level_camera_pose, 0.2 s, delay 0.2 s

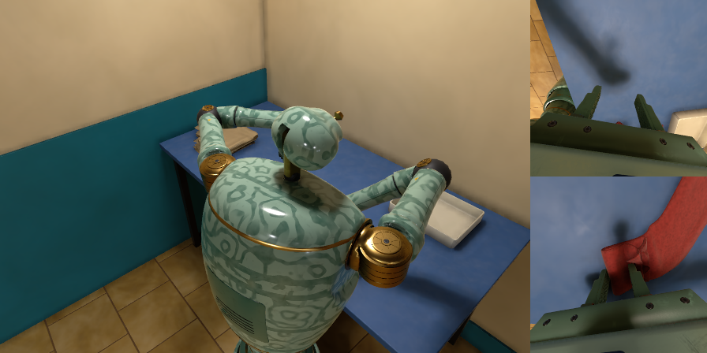R 252 960 804, 22 97 -5, 95 -22 -21, 35. L 89 777 1054, 8 100 3, 93 -9 37, 60. Base. Camera 1778, -2 61 80, 100 4 0
R563740451522597495595478479035 L522694513508600503593491537060 B500500500

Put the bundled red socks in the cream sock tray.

R564740451523597494595476478029
